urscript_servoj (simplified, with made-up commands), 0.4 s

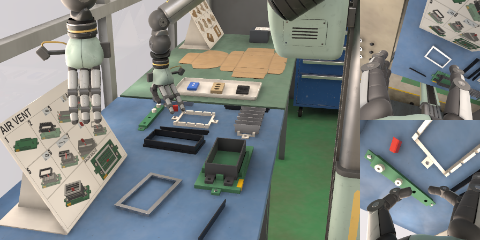R joints 85 41 -117 82 -59 1 -8, 551 -307 58, 0 1 -100, -77 64 1, 31, tips 0 -25 129, 23 103 129, 0 23 130, -23 102 129. L joints -35 128 28 111 -66 23 -114, 479 391 325, -1 1 -100, 34 -94 -1, 126, tips 0 76 145, 23 -74 147, 0 -74 147, -23 -74 147. Torso joints 890. Base. Camera 21 1254 679, 26 -89 -38, -96 -28 -2
right: servoj([1.4801, 0.7208, -2.0505, 1.4296, -1.0227, 0.0094, -0.1447])
right: rq_move(193)
right: set_thumb([0.000, -0.025, 0.129])
right: set_index([0.023, 0.103, 0.129])
right: set_middle([0.000, 0.023, 0.130])
right: set_ring([-0.023, 0.102, 0.129])
left: servoj([-0.6102, 2.2358, 0.4805, 1.9330, -1.1560, 0.4068, -1.9941])
left: rq_move(0)
left: set_thumb([0.000, 0.076, 0.145])
left: set_index([0.023, -0.074, 0.147])
left: set_middle([0.000, -0.074, 0.147])
left: set_ring([-0.023, -0.074, 0.147])
set_torso([0.890])
set_base([0.000, 0.000, 0.0000])

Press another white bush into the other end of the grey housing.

right: servoj([1.4390, 0.6508, -2.0421, 1.1712, -1.0134, 0.1110, -0.1230])
right: set_index([0.023, 0.102, 0.129])
left: servoj([-0.6110, 2.2346, 0.4798, 1.9340, -1.1551, 0.4053, -1.9939])
set_torso([0.891])
set_base([0.000, 0.000, -0.0003])
